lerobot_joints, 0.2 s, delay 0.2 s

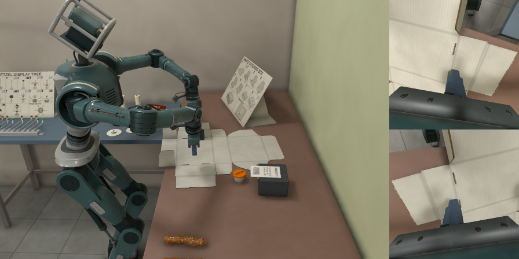R joints 95 39 -111 100 -84 64 -121, 464 -141 81, 0 17 -99, 2 99 17, 0. L joints 87 42 -99 98 -88 71 -127, 473 151 81, 0 -17 -99, 3 98 -17, 0. Torso joints 385. Base. Camera 438 -1432 872, 2 88 -47, 100 -5 -4
{"right_j1.pos": 95.4, "right_j2.pos": 39.5, "right_j3.pos": -110.7, "right_j4.pos": 99.9, "right_j5.pos": -83.5, "right_j6.pos": 63.8, "right_j7.pos": -121.1, "right_grip.pos": 0, "left_j1.pos": 86.7, "left_j2.pos": 41.8, "left_j3.pos": -99.0, "left_j4.pos": 97.6, "left_j5.pos": -88.1, "left_j6.pos": 71.2, "left_j7.pos": -127.0, "left_grip.pos": 0, "t1.pos": 385.3, "forward.pos": 0.0, "left.pos": 0.0, "turn_left.pos": 0.0}

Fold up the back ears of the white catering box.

{"right_j1.pos": 90.6, "right_j2.pos": 35.3, "right_j3.pos": -110.1, "right_j4.pos": 77.8, "right_j5.pos": -81.1, "right_j6.pos": 66.8, "right_j7.pos": -138.6, "right_grip.pos": 0, "left_j1.pos": 83.8, "left_j2.pos": 36.0, "left_j3.pos": -98.9, "left_j4.pos": 74.4, "left_j5.pos": -87.0, "left_j6.pos": 72.8, "left_j7.pos": -144.2, "left_grip.pos": 0, "t1.pos": 384.8, "forward.pos": -0.1, "left.pos": 0.1, "turn_left.pos": 0.0}
